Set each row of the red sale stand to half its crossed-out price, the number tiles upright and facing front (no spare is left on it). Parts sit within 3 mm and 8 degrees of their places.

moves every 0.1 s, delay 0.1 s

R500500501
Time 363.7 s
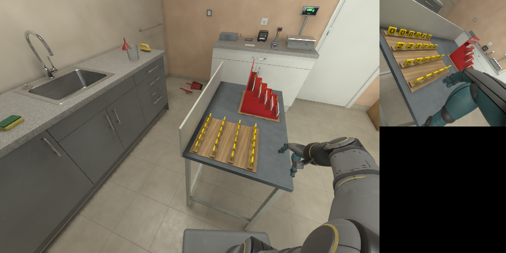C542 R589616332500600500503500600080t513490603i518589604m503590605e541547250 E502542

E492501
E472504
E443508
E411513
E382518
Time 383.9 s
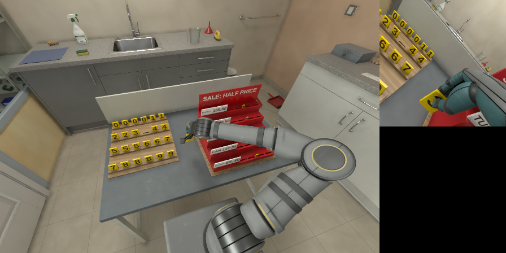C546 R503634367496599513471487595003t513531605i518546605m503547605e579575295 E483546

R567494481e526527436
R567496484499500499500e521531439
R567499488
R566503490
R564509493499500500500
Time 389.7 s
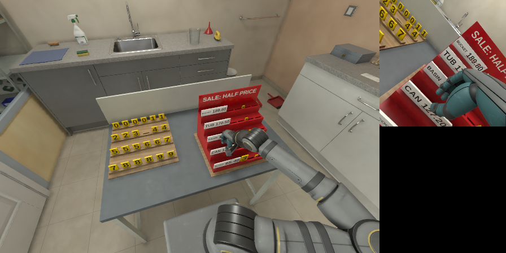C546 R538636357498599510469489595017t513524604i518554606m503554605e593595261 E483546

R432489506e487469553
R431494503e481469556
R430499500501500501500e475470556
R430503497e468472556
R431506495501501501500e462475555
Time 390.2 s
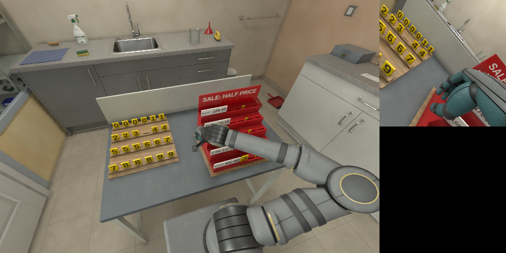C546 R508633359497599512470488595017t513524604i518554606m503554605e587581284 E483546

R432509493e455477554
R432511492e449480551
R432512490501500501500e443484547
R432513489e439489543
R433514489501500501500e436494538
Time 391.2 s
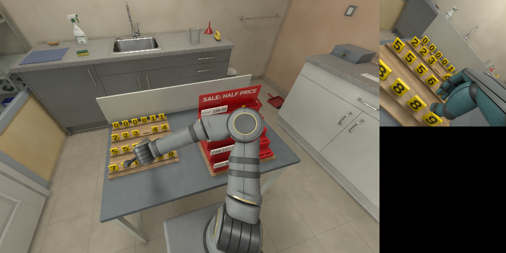C546 R449644350496599514471486595017t513524604i518554606m503554605e538572322 E483546

R434517486e435524508
R435517486501499501500e437526502
R439516487e443527497
R444514488e447526492
R452512490e455524490
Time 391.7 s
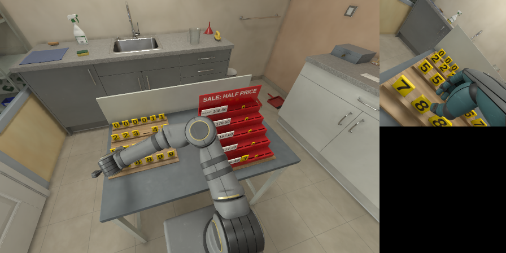C546 R422651344496599514471485595017t513524604i518554606m503554605e510582325 E483546

R461510492
R476506495
hold
hold
hold
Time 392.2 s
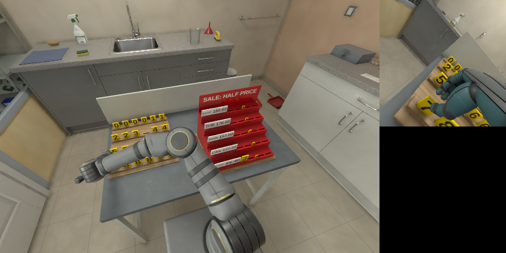C546 R409655341496599515471485594017t513524604i518554606m503554605e496590322 E483546

hold
hold
R501499500
R502498499
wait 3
R500510501500501500500t500502500i500496500m500497500
R500519501t500505500i500494500m500495500
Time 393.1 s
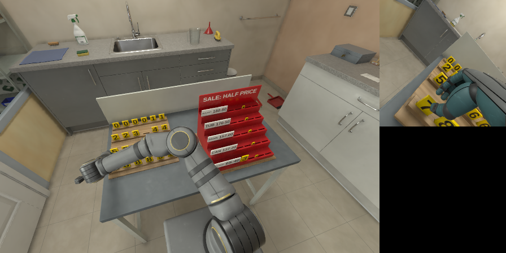C546 R409655341495599515471485594017t513524604i518554606m503554605e496589322 E483546

R500519500i500494500
R501512500t500504500i500493499m500495500
Rt499504500i500493499m500495500
Rt499504500m500495500
R501497501t500499500i499500500m500495500
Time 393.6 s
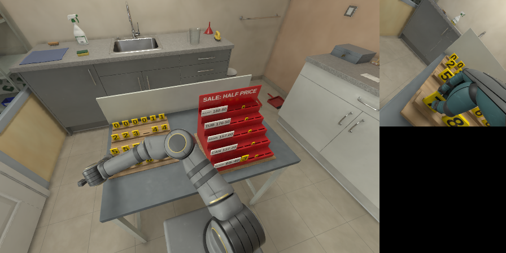C546 R409661341496599515472485595004t513529604i518546605m503547605e494592322 E483546

R501494501t500503499i499498499m500500499
R501489501t501505498i499497499
R503483499t501507498i500496499m501500499
R511480493m501498500e510488502
R521478488t500505499e518483504
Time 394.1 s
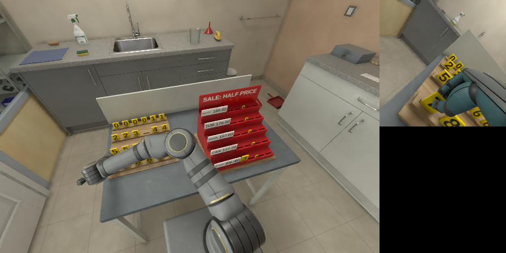C546 R409658341496599515472485595003t513530604i518545606m503546605e495590321 E483546

R535479489e530478507
R546478494m500498499e540473507
R556479501e550471506
R563480506e558470502
R566481510e563472498
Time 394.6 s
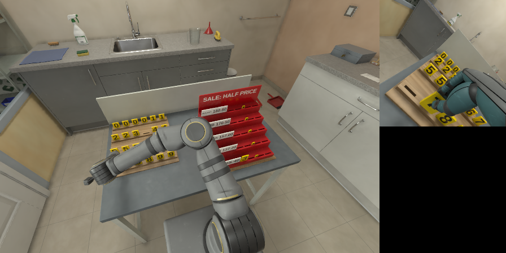C546 R424648338495599515472484595003t513529605i518544606m504545606e509580324 E483546

R568483514499500499500e566475493
R567484516e568480488
R567485518e570485483
R567485518e570491478
R567486519499500499500e570497473
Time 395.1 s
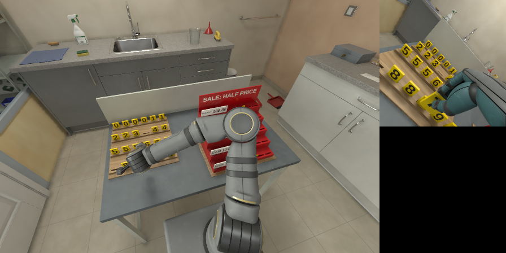C546 R452641344495599514471485595003t513529605i518544606m504545605e538570321 E483546

R567487519e569503468
R567488519499501499500e567510464
R567488519499501499500
R567489518
R568490517499500500500
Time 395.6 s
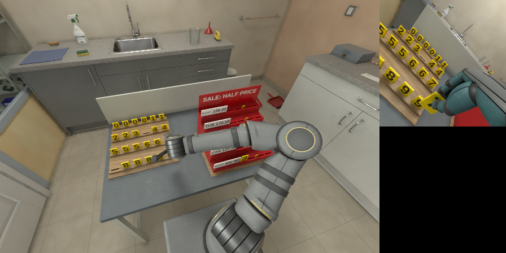C546 R481635352496599513471486595003t513530605i518544606m504545605e568572307 E483546

R568491515499500500500
R569492513
R569494510499500499500
R569496506e525530447
R569498504e519531449
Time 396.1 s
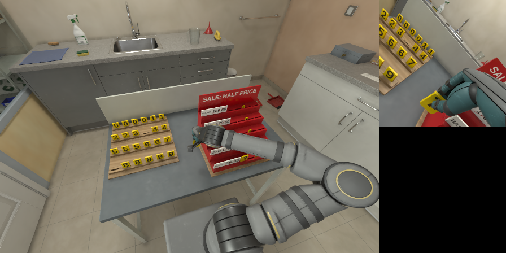C546 R510631358496599512471488595003t513530605i518544606m504545605e587583285 E483546

R569501501499500499500e514532451
R570503500e508530455
R569505500499500499500e505529460
R569508500499500499500e502528466
R568512501e500526474
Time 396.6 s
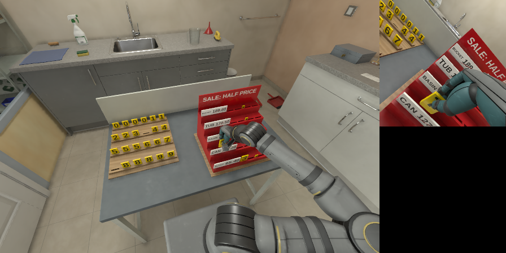C546 R541632359496599511471489595003t513530605i518544606m504545605e594597264 E483546

R568515502499500499500e499523481
R567518503t501506498e499522487
R566520504e500523492
R563522504e501521497
R559523504499501499500e501517501
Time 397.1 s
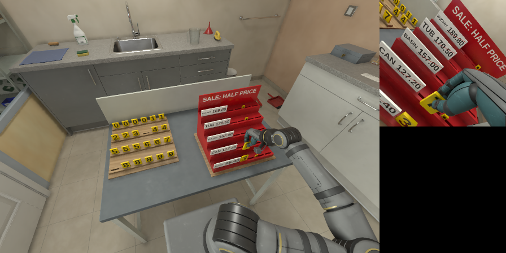C546 R570639360496599510471490595002t513530604i518544606m504545605e594608255 E483546

R551523503e500516503
R542520503e501513506
R526519502
R512516502
R502509501
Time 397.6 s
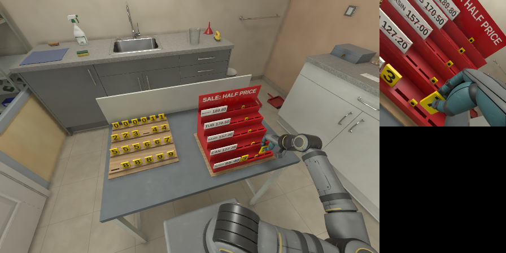C546 R592648361497600509471491595002t513530604i518545606m504545605e594615256 E483546

hold
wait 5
R499500501
hold
hold
R499505502501500501500
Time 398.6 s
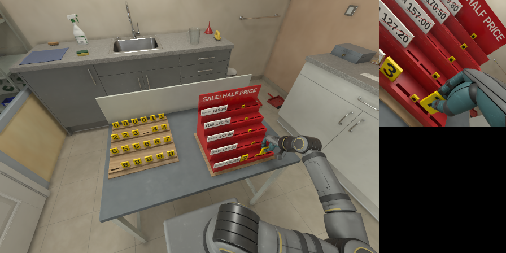C546 R592650361497600509472491595002t513530604i518545606m504545605e594615256 E483546

R498510503502501501500
R498512503
R499512502
R499511501
R499511501
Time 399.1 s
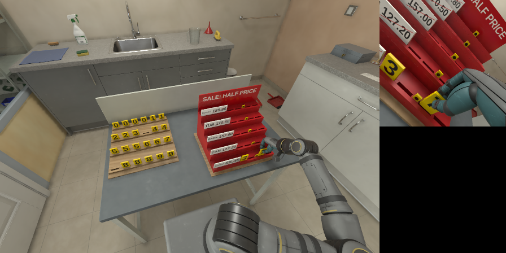C546 R592654362496599511472489595002t513530604i518545606m504545605e594617255 E483546

R499508500
hold
R500501501
hold
hold
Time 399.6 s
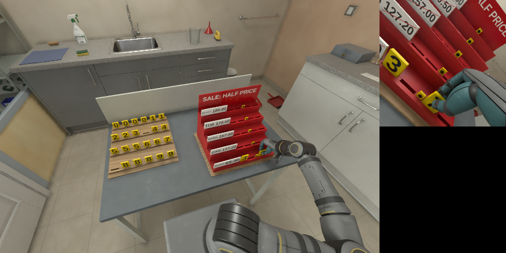C546 R592657362496599511472489595002t513530604i518545606m504545605e593618255 E483546

Rt501504499i500497499
R499501501t500501500i500499500m500499500
Rt500499500i500501500m500501500
R500500500t500499500i500501500m500502500
R500499500t500498500i500502500m500502500
R500498500t500498500i500503500m500503500
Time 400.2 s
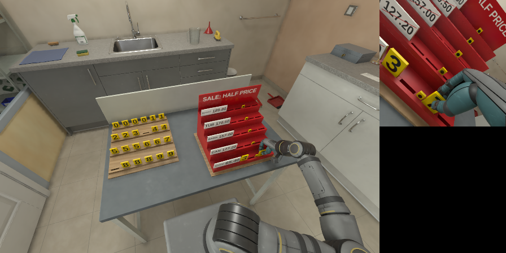C546 R592657362496599511472489595005t513528605i518546606m504546606e593618255 E483546

R500496500t500495500i500507500m500507500e499503499
R500493499t500496500i500508500
R500488499t500498500i500506500
R498483500
R490479501t500501500
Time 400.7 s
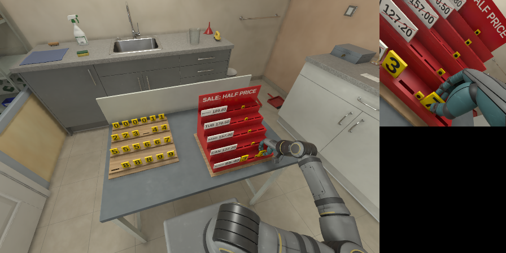C546 R592656361496599511472489595017t513524605i518554606m504553606e593619255 E483546

R479477502
R467476502
R458476503e502484502
R451476503e502486504
R445477504500500501500
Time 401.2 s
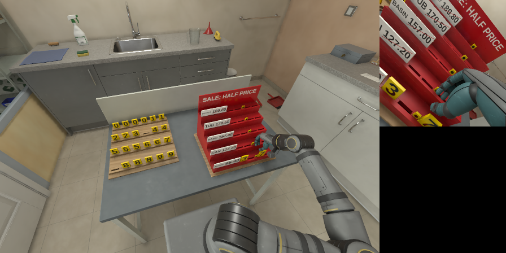C546 R582646362497599511473489595017t513525605i518554606m504554606e594612255 E483546

R440477504
R437479504
R434481504501499500500e501476520
R433483504e500476526
R432486505e498474533
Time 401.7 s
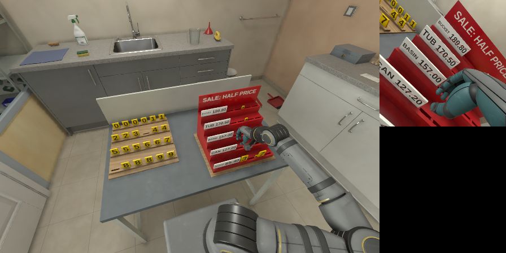C546 R557636363496599511473488595017t513525605i518554606m504554606e594603261 E483546

R431488506501500501500e496473538
R431493506e492473544
R431497506e488474549
R431502507
R431506508501499501500
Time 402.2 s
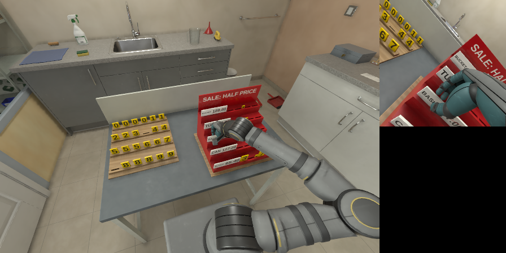C546 R527631365496599512472487595017t513525605i518554606m504554606e592591278 E483546

R432510508
R433513509e465485559
R433515510501500500500e460490559
R434517510e454495557
R434519510502500501500e450499553
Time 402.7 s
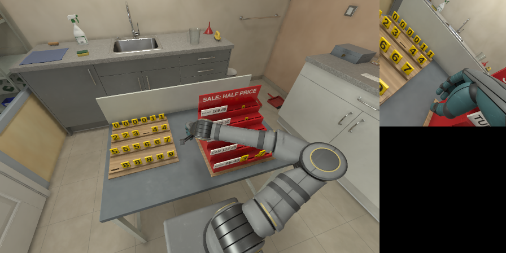C546 R497636368496599513472487595017t513525605i518554606m504554606e579582303 E483546

R435521510e447503548
R435521510e445509544
R437522511e444513538
R439522510e444517532
R443522510501499500500e445519526
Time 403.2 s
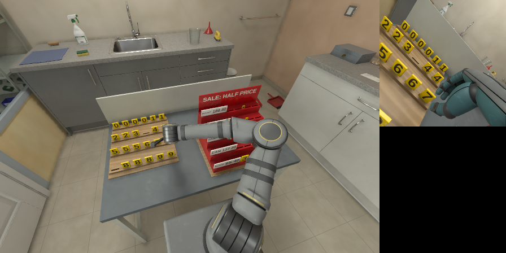C546 R469645373495599514472485595017t513525605i518554606m504554606e555584324 E483546

R447520509e449519520
R453518509e454518514
R460515507e461518510
R469512506e469514506
R482508504
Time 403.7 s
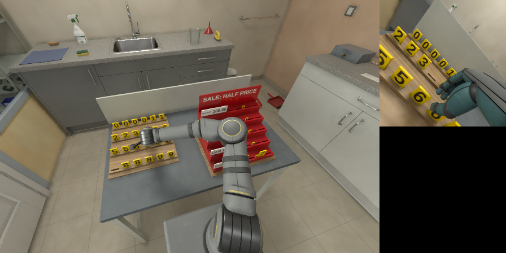C546 R446653376496599515471485595017t513525605i518554606m504554606e534591332 E483546

R492504502
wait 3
R501499500
hold
R502498500
hold
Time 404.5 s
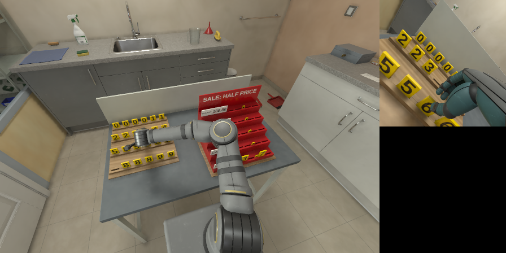C546 R441655377495599515471484594017t513525605i518554606m504554606e529593333 E483546

hold
hold
R500510499t500503500i500495500m500496500
R500518499t500505500i500493500m500494500
R500519499t500505500i500493500
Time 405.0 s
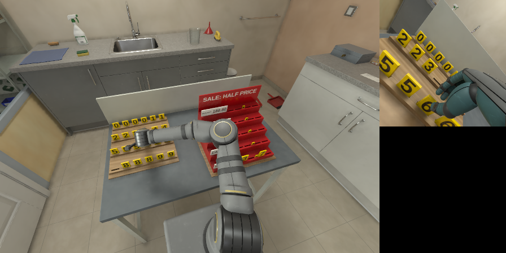C546 R442657377495599515471484594013t513526605i518552606m504552606e529593333 E483546

R501512500t500505500i500492500m500494500
R501505500t500505500i500493500m500494500
Rt500505500m500494500
R500497500t500504498i499495498m500499498
R501494500t500506497i499495498
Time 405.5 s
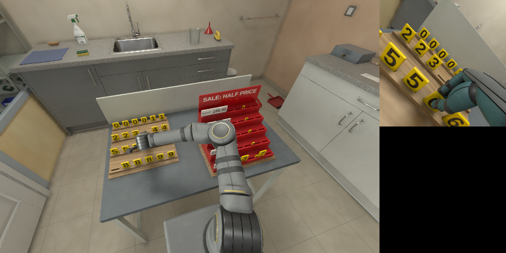C546 R442661377495599515471484594002t513530606i519545606m504545607e528595334 E483546

R501489500m500500498
R502484500t500505498
R509480495e512490497
R518478489e521488496
R531477485
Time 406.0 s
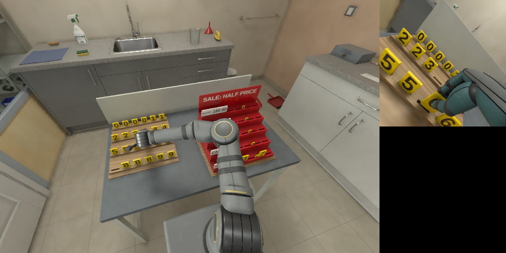C546 R443655376495599515471484594003t512530604i518544606m504546605e530593333 E483546

R541478484
R551478484499500500500
R557479484e555479476
R562479484498500499500e558483470
R564480484e559487464
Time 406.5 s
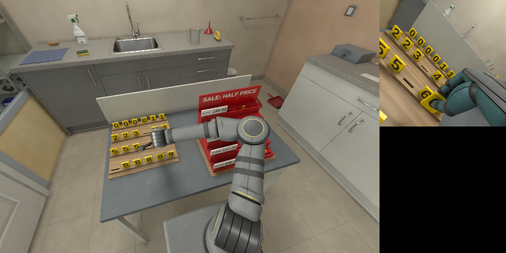C546 R463645369495599515471484594003t512530604i518544606m504546605e548584327 E483546

R566481486e559492458
R567482487499501499500
R567483488t502506499i499497499
R567484489498500499500
R568485491e546513438
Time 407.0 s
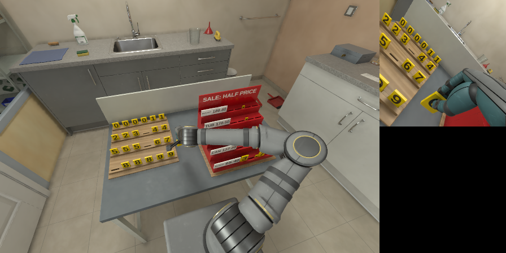C546 R491637363496599513471486595003t513530604i518545606m504546605e574581309 E483546

R568486494e540519437
R569488497498500500500e532522438
R569489499e524524441
R569492502e517525448
R569493505499500499500e512525456
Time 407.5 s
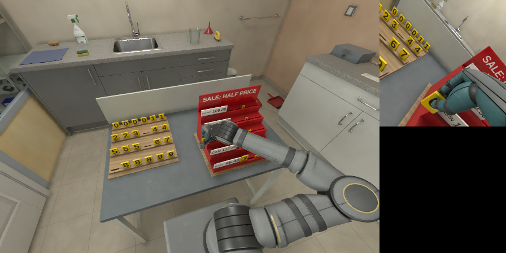C546 R521632361496599511471488595003t513531605i517545606m504546605e590588282 E483546

R568496507e507523465
R567499508499500499500e505523472
R564502509499500499500e503519480
R559505509e502518487
R551508508499500499500e502517491
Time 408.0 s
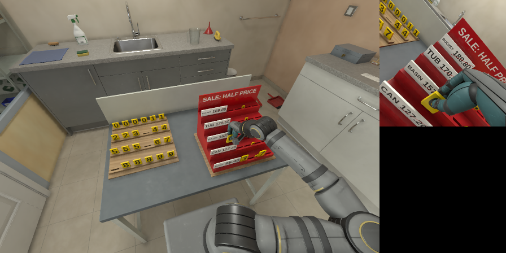C546 R550631364496599510471490595003t513531605i517545606m504546605e594599266 E483546

R541512506
R526516504
R514519501
R505518500
R501515500
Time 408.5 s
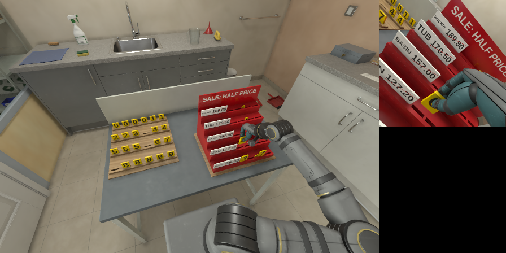C546 R564637366497600509471490595003t513531605i517545606m504546605e595605263 E483546

R500510500
hold
hold
R499500501
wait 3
R499500501
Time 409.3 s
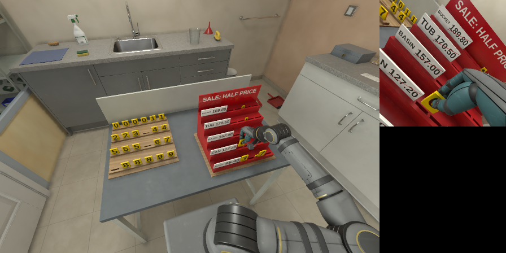C546 R564641366497600509471490595003t513531605i517545606m504546605e595606262 E483546

Rt500505498i500495498m500499500
hold
R499500501
hold
hold
R499506502499506499500
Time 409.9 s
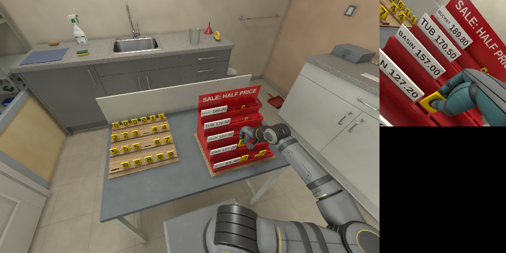C546 R564641366497600509471490595003t512530604i518544606m504547605e595606263 E483546

R498511503498510499500i500497499
R498513502498510499500
R498512501
R500511501e501506499
R500511501e501508500
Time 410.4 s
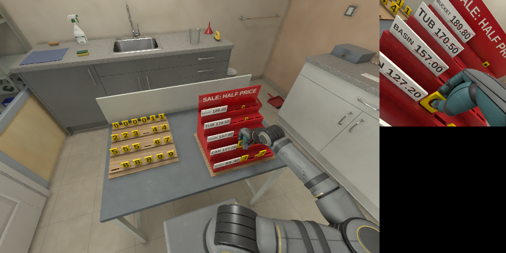C546 R564645367499600508480492598003t512530604i518545606m504547605e595604263 E483546

R500508501e501506499
hold
hold
hold
hold
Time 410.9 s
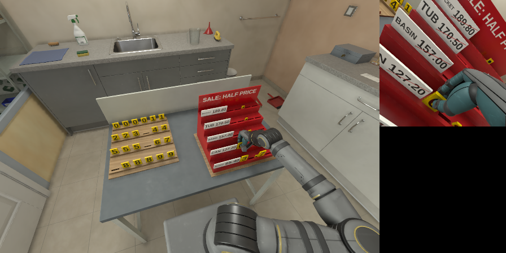C546 R564648367499600508481492598003t512530604i518545606m504547605e595606263 E483546

Rt502506499
hold
Rt502505499
Rt500502499i500498500m500499500
R499501501t499500500i500500499m500501500
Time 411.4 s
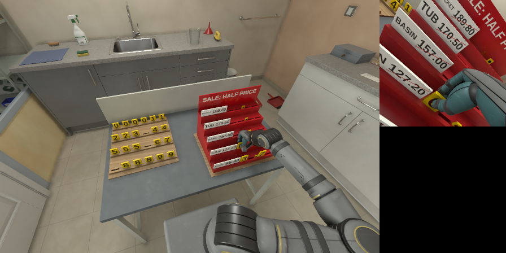C546 R564648367499600508481492598003t513531605i518545606m504547606e595606263 E483546

Rt500499500i500501500
Rt500498500i500502500m500502500
R500499500t500497500i500503500m500503500
Rt500496500i500504500m500504500
R500496499t500496500i500508500m500505500
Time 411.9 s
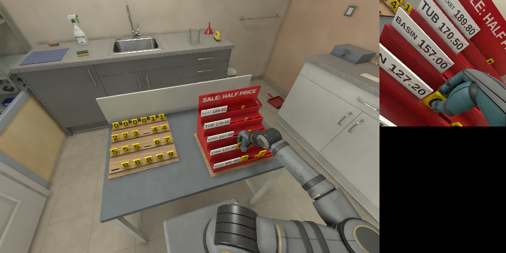C546 R563648367499600507481492598007t512528605i518547606m504549606e595606263 E483546

R500494499i500506500
R500489499
R500485500
R492480500
R480478499
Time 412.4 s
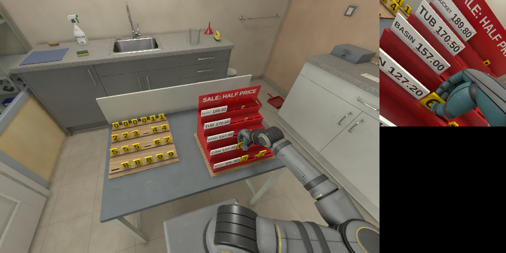C546 R564645366499600508481492598017t512525605i518554606m503554606e595604263 E483546

R466477498
R456478497501499500500e498485513
R446480498e498484520
R439482499502499501500
R435486500502499501500
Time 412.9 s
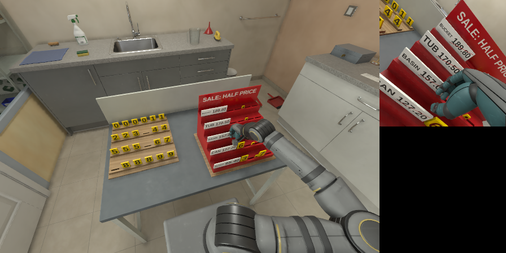C546 R549635365499600508480492598017t512524605i518554606m503554606e594597267 E483546

R433490502502498501500
R432495505502498501500e487477546
R431499507503498501500e482480552
R431504510503499501500
R432507513503499501500
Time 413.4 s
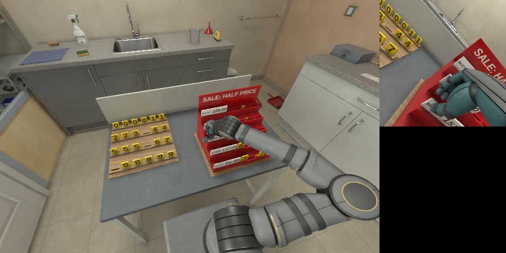C546 R520631366498599511478489597017t512524605i518554606m503554606e589587285 E483546

R433509515503498502500
R434511517504498502500e460492555
R435513518504498502500e456498553
R435515520504498501500e451503551
R436516521503498501500e448508547
